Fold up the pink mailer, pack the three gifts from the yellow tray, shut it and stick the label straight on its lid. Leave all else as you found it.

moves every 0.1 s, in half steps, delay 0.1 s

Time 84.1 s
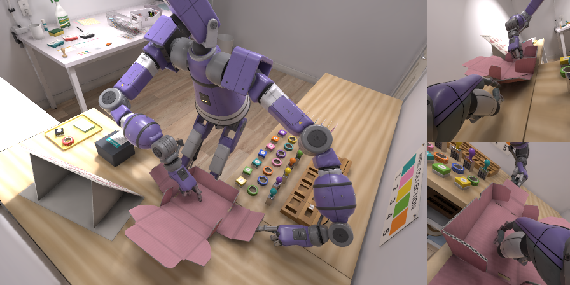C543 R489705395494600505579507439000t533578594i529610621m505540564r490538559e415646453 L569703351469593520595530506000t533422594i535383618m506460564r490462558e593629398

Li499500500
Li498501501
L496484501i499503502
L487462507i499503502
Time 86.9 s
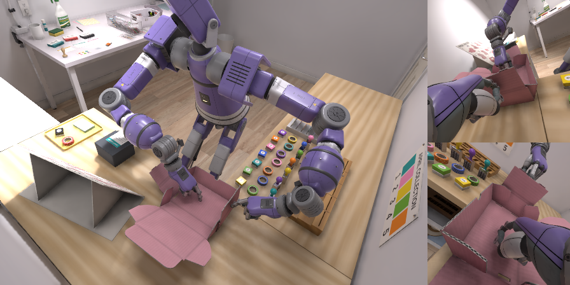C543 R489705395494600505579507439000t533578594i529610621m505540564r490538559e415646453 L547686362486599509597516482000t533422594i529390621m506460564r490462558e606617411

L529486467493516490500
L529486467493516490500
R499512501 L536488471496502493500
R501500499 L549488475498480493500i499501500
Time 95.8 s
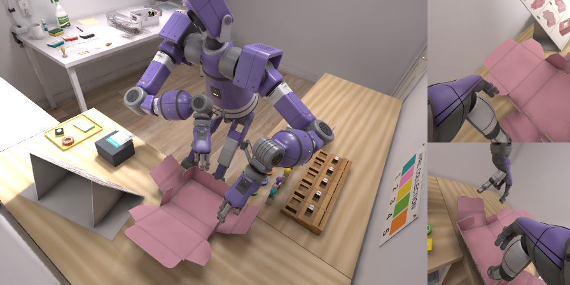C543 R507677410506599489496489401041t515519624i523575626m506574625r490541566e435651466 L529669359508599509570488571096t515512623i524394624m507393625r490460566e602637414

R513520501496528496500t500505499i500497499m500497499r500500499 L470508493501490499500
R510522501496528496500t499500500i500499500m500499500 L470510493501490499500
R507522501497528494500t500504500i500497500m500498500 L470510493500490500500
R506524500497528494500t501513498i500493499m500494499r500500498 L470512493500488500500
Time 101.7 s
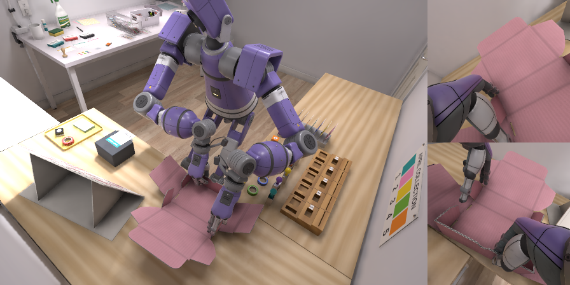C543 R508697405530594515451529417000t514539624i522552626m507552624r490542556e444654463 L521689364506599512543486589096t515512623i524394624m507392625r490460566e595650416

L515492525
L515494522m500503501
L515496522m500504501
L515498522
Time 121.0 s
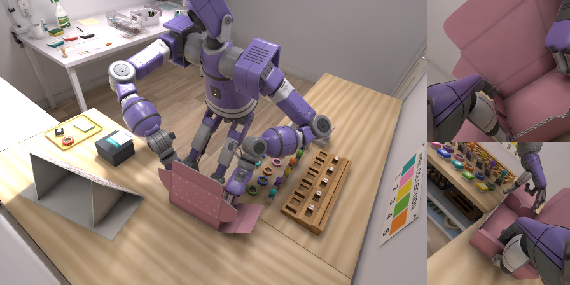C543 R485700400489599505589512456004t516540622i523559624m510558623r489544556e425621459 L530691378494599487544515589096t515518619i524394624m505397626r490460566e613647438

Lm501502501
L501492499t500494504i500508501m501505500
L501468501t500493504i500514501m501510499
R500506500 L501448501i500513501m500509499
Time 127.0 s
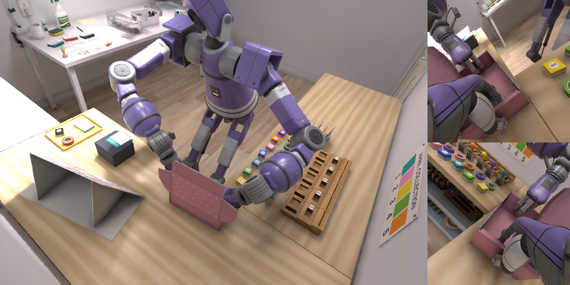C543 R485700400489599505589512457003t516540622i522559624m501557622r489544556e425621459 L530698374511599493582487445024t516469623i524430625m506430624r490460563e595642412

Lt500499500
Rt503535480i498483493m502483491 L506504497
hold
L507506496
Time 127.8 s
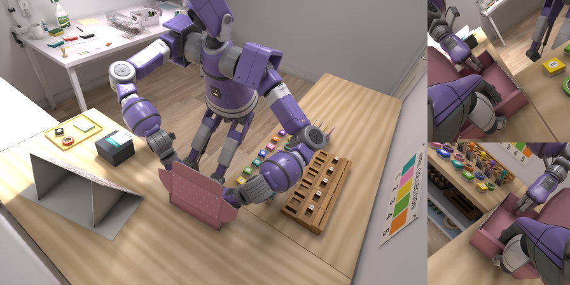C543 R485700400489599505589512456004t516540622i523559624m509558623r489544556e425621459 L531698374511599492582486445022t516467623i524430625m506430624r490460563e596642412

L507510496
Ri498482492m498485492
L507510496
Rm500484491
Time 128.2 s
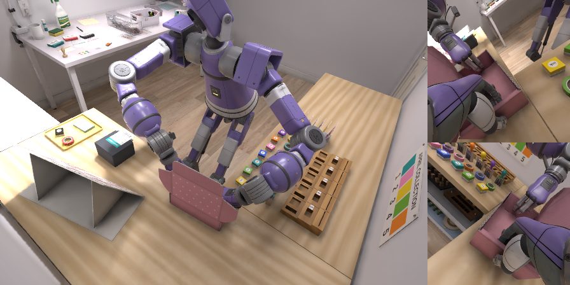C543 R485700400489599505589512456003t514540622i523559624m505558623r489544556e425621459 L531699374511599492582487445022t516467623i524430625m506430624r490460563e596642412

hold
Rm499485492
Rm495488495
hold
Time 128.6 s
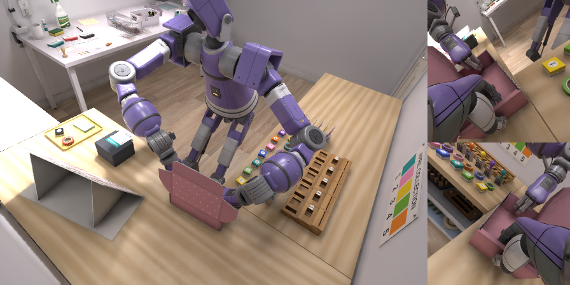C543 R485700400489599505589511456004t515540622i524559624m510559623r489544556e425621459 L531699374511599493582487445022t516467623i524430625m506430624r490460563e596642412

Rm497486493 L506508497
Rm499485492 L506506497
hold
L506508497
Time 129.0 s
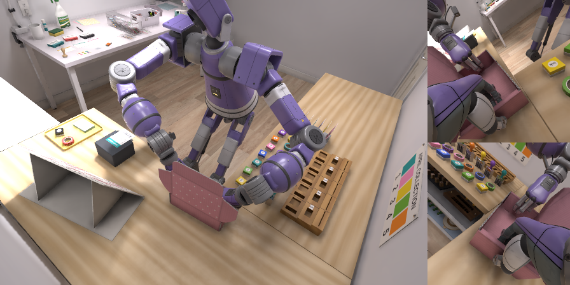C543 R485700400489599505589512456004t515540622i523559624m507558623r489544556e425621459 L531699374511599492583487445022t516467623i524430625m506430625r490460563e596642412

Rm498486493 L506510497
hold
hold
hold
L506508497
L506506497
hold
L506508497
hold
L507510496
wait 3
Rt504534480i497481491m497487493 L504506496503500503500i499504500
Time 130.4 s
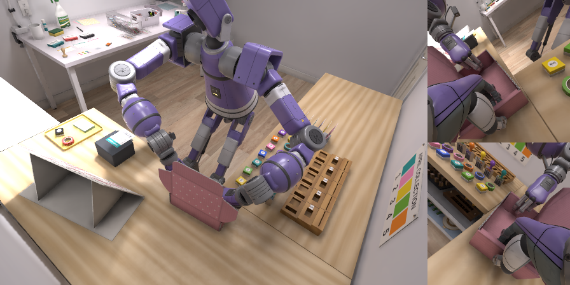C543 R485700400489599505589511456004t515540622i523559624m509559623r489544556e425621459 L531699374511599492582487445022t516467623i524430625m506430624r490460563e596642412

L503502497506500508500t500503500i500503500m500501500r500500501
L501498499507500510500t499508501i500500501m500499500r500500502
Rm498486493 L500496500507500510500t499509502i500499501m500499501r500500503
L497494500509500511500t500507501i500499500
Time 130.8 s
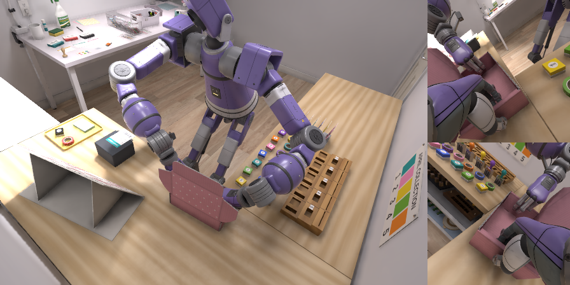C543 R485700400489599505589512456004t515540622i524559624m507558623r489544556e425621459 L531698374505600497583494445028t515472623i524429626m506430625r490460564e596643412

L497492500506500511500
L497496500504500507500
L500500500501500501500t500496500
L499504501496500493500t500491500i500501500
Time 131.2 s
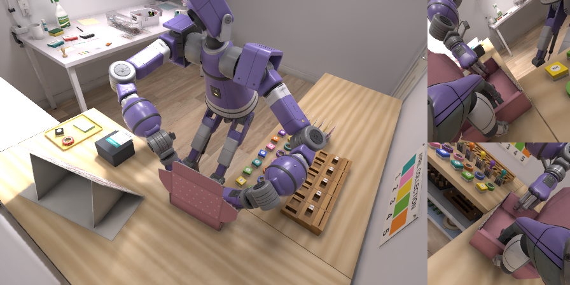C543 R485700400489599505589512456004t515540622i524559624m507558623r489544556e425621459 L530697375499600501583501445034t515477624i524428625m506428626r490460566e596643412

L497506500493500487500t500488500
L499506499491500486500t500497500m500501499e501490493
L501506499491500489500t500497498i499504499m500505498r500500499
L501506499493500490500t500497498i499505499r500500498
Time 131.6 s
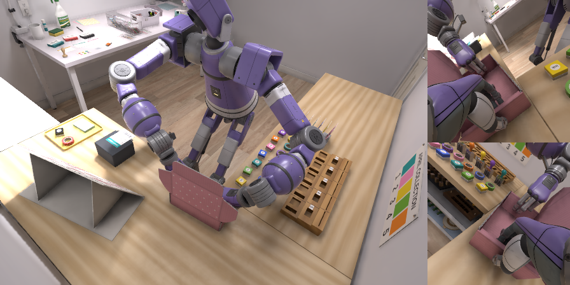C543 R485700400489599505589512456004t515540622i524559624m507558623r489544556e425621459 L530698374507600495583491445025t515469624i524428625m506429625r490460566e596642411

L501506499494500492500t500496499i500506500m500506500
L501504499i500504500r500500498
Lt501495499i500504500m500504500
L504504499t501494498i499504499m500504499
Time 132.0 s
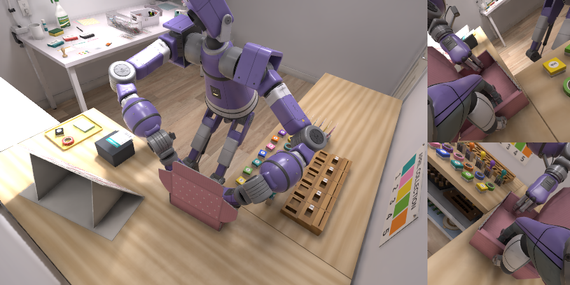C543 R485700400489599505589512456004t515540622i524559624m507558623r489544556e425621459 L530698374511599492582486445020t515467623i524432625m506433625r490460563e596642411

L506506497t501493498m500505498r500500499
Lt501493498i499505499
L506506497t501492498m500507498
Lt501491497i499506498r500499499
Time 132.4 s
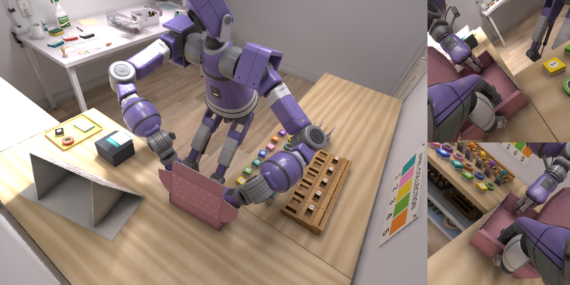C543 R485700400489599505589512456004t515540622i524559624m507558623r489544556e425621459 L531698374511599492582487445019t516466623i523432625m506432625r490460562e596641411

L506508497t501490497i499507498m500508497
L507508496i499508498m500509497
L507510496t501489496r500500499
Lt501488496m499510497
L507510496t501487496i499509498m499511497
Lt501486495r500500499
Lt501485494i499510497m500512496
Lt502484494i499511497
hold
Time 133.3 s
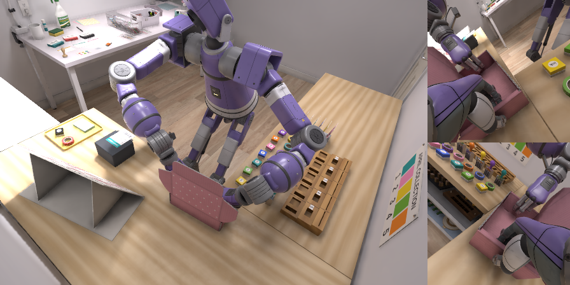C543 R485700400489599505589512456004t515540622i524559624m507558623r489544556e425621459 L531699374510599493583487445018t515465623i524432625m506432625r490459560e596642411

Rt505534480i496480491 Lt502482493i499512497m499513495r500500499
hold
Ri493479490 L506508497t502480492i498513497m499515495
Ri490478489
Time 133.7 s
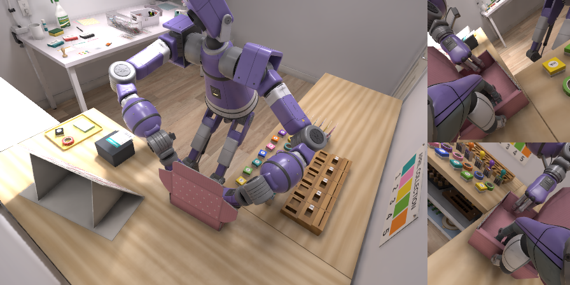C543 R485700399489599504589511455003t518539622i530558623m507557623r489544556e425621459 L531699374510599493583487445018t515465623i524432625m506432624r490459559e596642411

L507508496t502479491i498514496m500515494r500499499
Ri493479489 L507510496t503477490m500516494
Ri497481491
Ri499483493 L507510496t503476489i499515495m499517493
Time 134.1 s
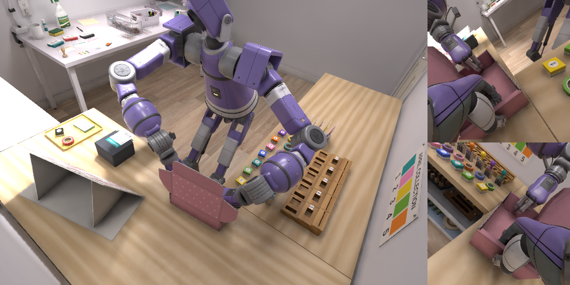C543 R485700400489599505589512456003t516540622i520559623m507558623r489544556e425621459 L531699374510599493583487445017t516465623i523433625m506433625r490458558e596642411

hold
Ri498481492 Lt503474488i498516495m499518493r500500499
Ri500482492
Lt503474488m499516493
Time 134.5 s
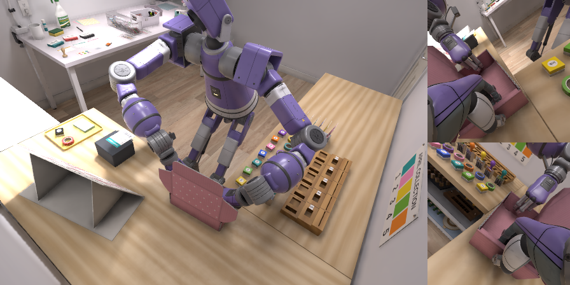C543 R485700400489599505589512456004t516540622i523559624m507558623r489544556e425621459 L531699374511599493583487445011t515462622i524436624m506436624r490458558e596642411

Rt503534480i496480490 Lt504473487i498515495m499516493
L499504501t504474487i498514495m499514494
Rt502534480i498481491 L497502500
Ri501485494 L499504499t505471485i498516494m500515493r500500499
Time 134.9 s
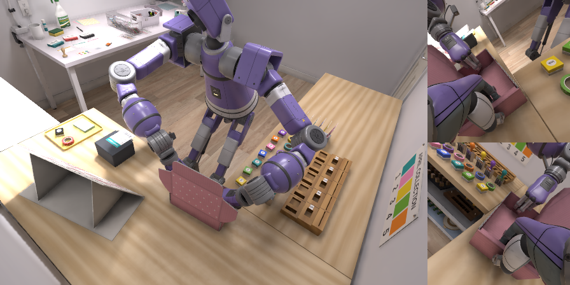C543 R485700400489599505589512456003t516540622i520559623m507558623r489544556e425621459 L532699374512599492582486445004t515459621i523439624m505441623r490458557e596641411

Ri500483493 Lt505470484m500516492
Ri497481491 L500506500t505469483i497517493m500517491r500499499
Ri498482492 L500508500t505468482i497518493m500518491
hold
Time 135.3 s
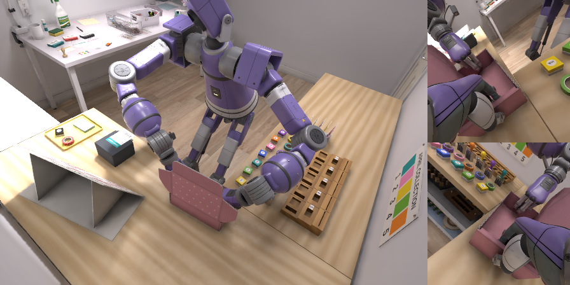C543 R485700400489599505589512456003t516540622i519559623m507558623r489544556e425621459 L532699374511599492582486445004t515459621i522440624m505441623r490457556e596641411

Ri501484494m499485493
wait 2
Rt502534480i500483492m498486493 L501512499
L501518499
L501522499
L501528499t506466480m500517492
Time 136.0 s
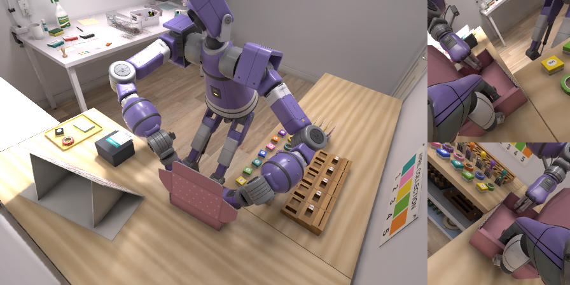C543 R485700400489599504589512456004t516540622i522559624m508559623r489544556e425621459 L532699374511599492583486445004t515459622i524440624m505441623r490457556e596642411

L501532499
L503536500
hold
Rt501533481i498482492
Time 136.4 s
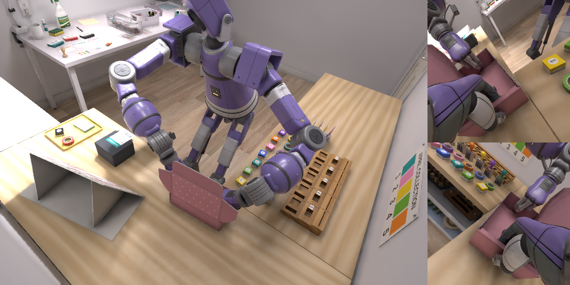C543 R485700400489599504589512456004t516540622i522559624m508559623r489544556e425621459 L531700373510599492583487445004t517460622i524441623m510442623r490457556e596642411

hold
hold
L506534500
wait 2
L503520500
R499506501 L499508499
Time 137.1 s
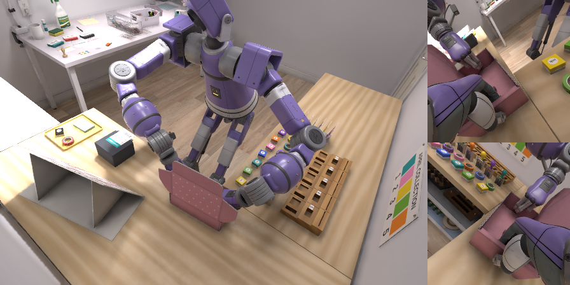C543 R485700400489599504589512456004t515540622i520559624m508559623r489544556e425621459 L531700373510599492583487445004t517460622i524442623m510442623r490456556e595642411

R487504510t501533481i500483493 L487506507
R475504520 L473504516501502499500
R464504529501502501500 L464504526
R458504535e467488529 L457506531
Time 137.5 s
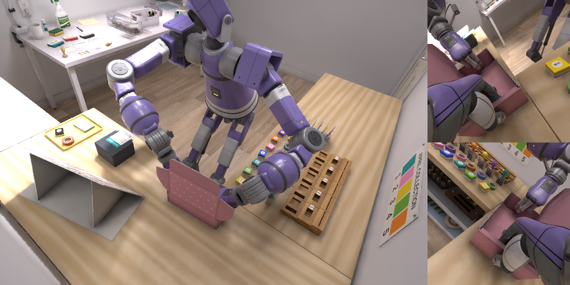C543 R482700403489599505589512456004t515540622i521559624m508559623r489544556e422620461 L528700375511599493582486445004t517460622i524441624m510441624r490457556e594643411

R453504538e462486533 L451506533499502499500
R450504541503502500500 L448506536
R446502542 L444506541500502500500
R444502543 L443506542500504500500
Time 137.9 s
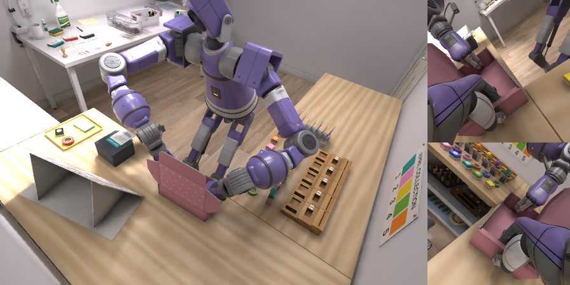C543 R470700412489599506588512454004t516540622i521559624m508559623r489544556e412618471 L515700384511599492582486444004t517460622i524441624m510441624r490457556e589648410

R443502545500500500500 L443506542
R443502545500502500500e463490553 L441506541501502499500
R443502545e468486550 L441506541501502499500
R444502543501502501500t500532482i499482492 L444506541
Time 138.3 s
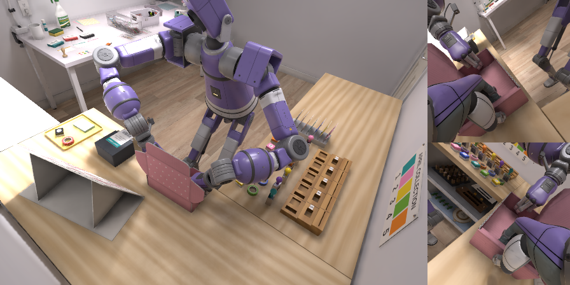C543 R459700420490599505587512453004t516541622i521560624m508559623r489544556e405617480 L504700391511599492580486442004t517460622i524441624m510441624r490457556e583652410

R447502541 L446506539500504500500
R450502541503502500500 L448506536
R454502536 L453506535
R457502533 L457506533
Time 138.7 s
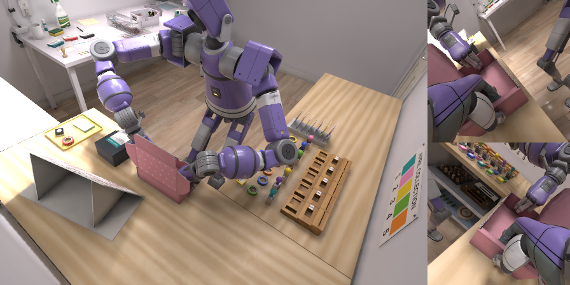C543 R448700429490599506587512451004t515541622i521559624m508559623r489544556e399616492 L493700400511599492580486441004t517460622i524441624m510441624r490457556e575656409

R464502529501500501500 L462506528501502499500
R469502523 L469506523
R482502513 L482506513
hold
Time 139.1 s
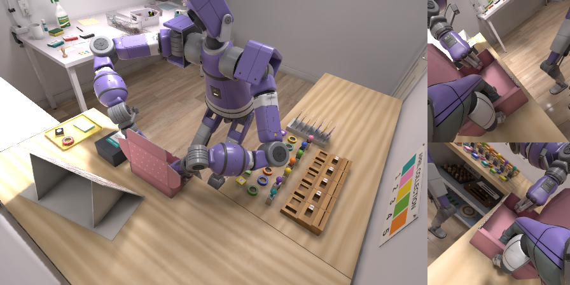C543 R441700435490599506586512451004t515541622i521559624m508559623r489544556e396616501 L485700405511599492579486440004t517460622i524441624m510441624r490457556e567660409

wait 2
R500502497 L501506499
R500502494t499532481m497485492e503496489 L501506496 B499499499
R501502490e503496489 L503506491 B497497499
R503502486e504498484 L505506489 B496496498
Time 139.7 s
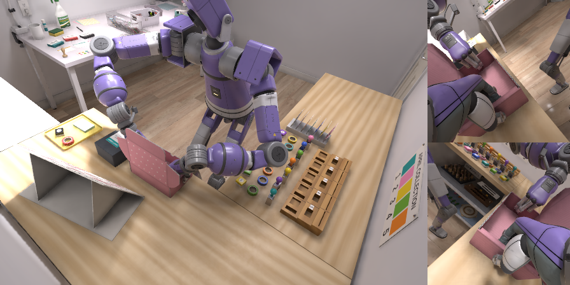C543 R441700435489599506586512451004t515541622i520559624m506559623r489544556e396615501 L485700405511599492579487440004t517460622i524441624m510441624r490457556e566659410

R505502483t500532482m500483491 L507506484 B495495498
R507502479500498500500 L510506481 B494494497
R508502474 L509506479499498499500 B493493496
R509502473500498500500m497485493 L512506476 B492493496
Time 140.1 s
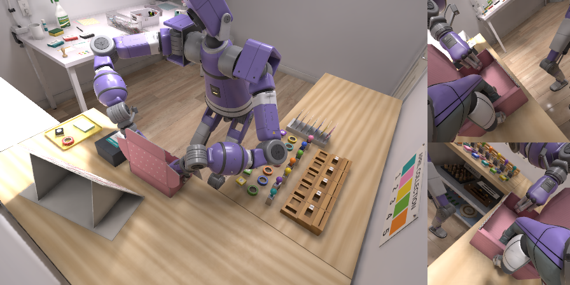C543 R441700435490599506586512451004t515540622i520559624m508559623r489544556e397615501 L485700405511599492579487440004t517460622i524441624m510441624r490457556e566659412

R509502470 L512506473500498500500 B491492495
R509502467500496500500 L514506469501498499500 B490490495
R511502463i500483493m499483491 L515506467 B490490495
R511502463 L515506467499498499500 B489489494
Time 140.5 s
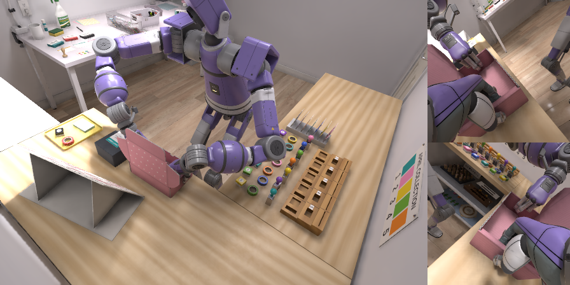C543 R441700435490599506586512451003t514540622i520559624m505558623r489544556e398617503 L485700405511599492579487440004t517460622i524441624m510442624r490457556e565657416

R511502460500498503500m501482489 L515506464 B489489494
R511502460500496503500m503481488 L515506464501498499500 B488489494
R511502460m502482489 L515506464501498499500 B488489494
R512502462500498500500t499533481i499483492m499485492e519502463 L516506463499498499500 B488488494
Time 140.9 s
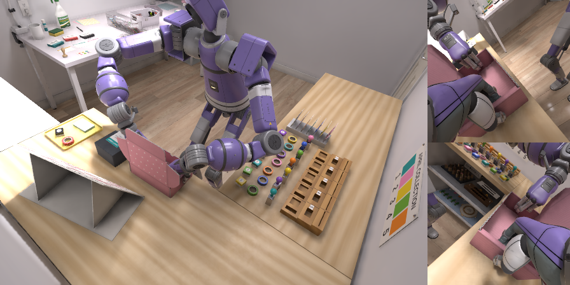C543 R441700435489599506586512451004t514540622i521559624m507558623r489544556e400619504 L485700405511599492579487440004t517460622i524441624m510442624r490457556e563655420

R512502464500496500500 L516506466499498499500 B489489494
R511502463 L515506467 B489489494
R512502464m497486493 L515506467501498499500 B489490494
R509502467500498500500 L514506469 B490490495
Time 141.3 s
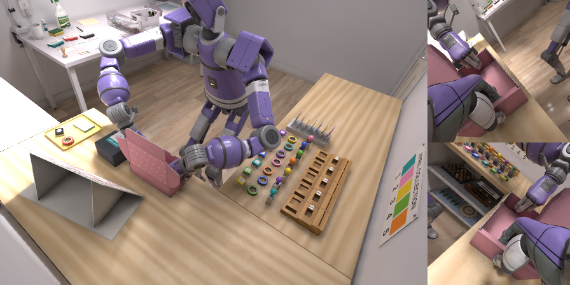C543 R441700435489599506586512451004t514540622i521559624m509558623r489544556e403620505 L485700405511599492579486440004t517460622i524441624m510442624r490457556e561654425

R509502470500496500500 L514506471499498499500 B491491495
R508502472 L512506476499498499500 B491492496
R507502473i500483493m498485492 L511506477 B492492496
R507502479501498501500 L510506481501500499500 B493493496
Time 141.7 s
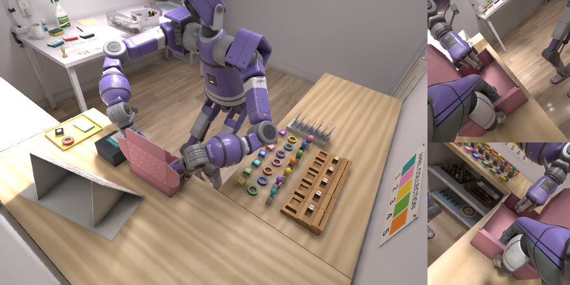C543 R441700435490599506586512451004t513540622i520559624m507558623r489544556e406622507 L485700405511599491579486440004t517460622i524441624m510442624r490457556e559652429

R505502483 L507506484501498499500 B495495497
R503502486 L507506487 B496496498
R503502489500498500500 L505506489 B497497498
R501502493 Lm495517490
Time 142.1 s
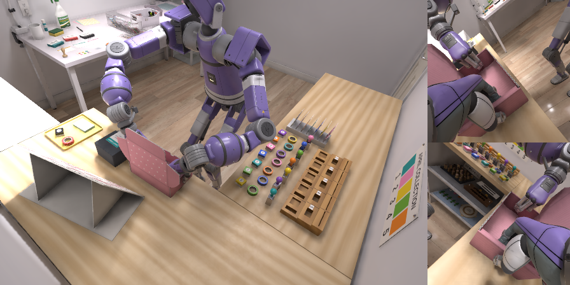C543 R441700435490599506586512450004t513540622i521559624m508559623r489544556e408623509 L485700405511599492579487440004t517460622i524441624m510441624r490457556e557652432

hold
hold
hold
R500500500500500500500t501533481i499483492 L500500500500500500500
